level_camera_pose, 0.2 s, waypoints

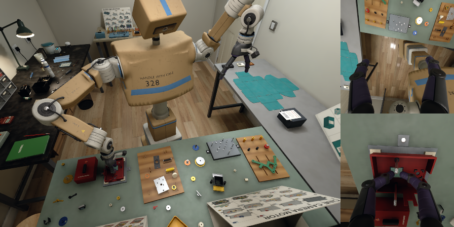R -319 858 423, -2 100 0, 20 0 -98, 11, tips 0 -14 146, 0 13 147. L 298 410 667, 0 100 0, -92 0 -40, 126, tips 0 75 146, 0 -74 147. Base. Camera 888, -1 71 70, 100 1 0
R420715356498600500520500402011t500500500i500500500 L574602417500600500408500460126t500500500i500500500 B500500500

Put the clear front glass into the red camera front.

R420715356498600500520500402013t500498500i500502500
